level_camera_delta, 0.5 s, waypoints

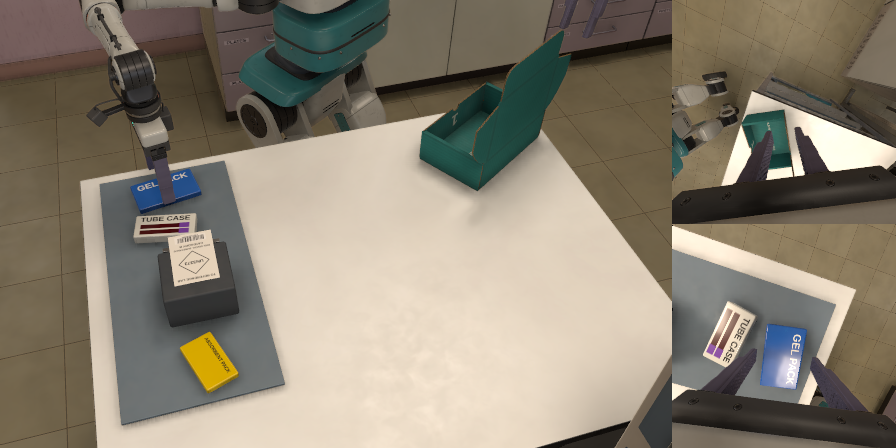R -352 984 1048, 0 100 0, -43 0 90, 99. L 478 780 1273, -17 97 -19, 74 0 -67, 40. Base. Camera 1030, 0 73 68, 100 0 0

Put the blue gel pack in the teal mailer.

R504524500500499500500 L500500500 B500500500
